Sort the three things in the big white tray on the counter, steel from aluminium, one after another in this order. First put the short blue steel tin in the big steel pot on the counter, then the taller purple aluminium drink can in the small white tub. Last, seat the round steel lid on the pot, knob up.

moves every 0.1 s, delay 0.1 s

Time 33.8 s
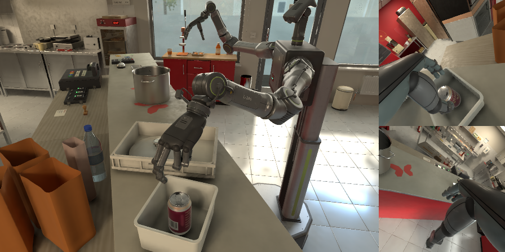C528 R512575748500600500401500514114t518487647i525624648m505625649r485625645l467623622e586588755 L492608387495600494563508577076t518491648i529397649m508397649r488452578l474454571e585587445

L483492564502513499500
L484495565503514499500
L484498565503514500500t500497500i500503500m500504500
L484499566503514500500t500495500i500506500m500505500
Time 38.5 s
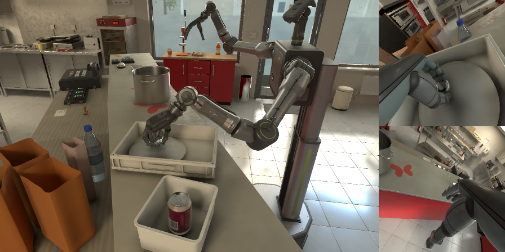C528 R512575748500600500401500514114t518487647i525624648m505625649r485625645l467623622e586588755 L469641473491599505596507527031t518470648i528421649m508421649r488452576l475453569e576625460

Lr500500497l501499497
Lr500500497l501499497
Lr500500497l500500497
Lr500499497l500500497
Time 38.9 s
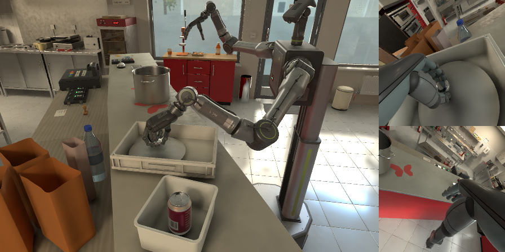C528 R511575748500600500401500514114t518487647i525624648m505625649r485625645l467623622e586588755 L469641473491599505596507527030t518469648i528421649m507422649r489452573l475452565e576625460

Lr500499497
Lr499499497l500499498
hold
L501497499r499499498l500499498
hold
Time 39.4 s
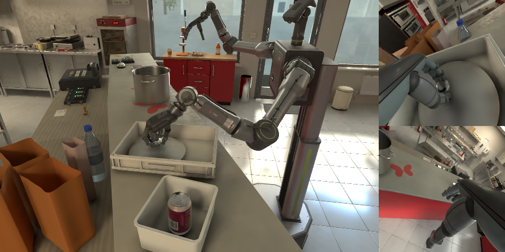C528 R511575748500600500401500514114t518487647i525624648m505625649r485625645l467623622e586588755 L469641473491599505596507527030t518469648i528421649m507422649r488451568l474452562e576625460

hold
Lr500498499l500499499
hold
hold
L502489501
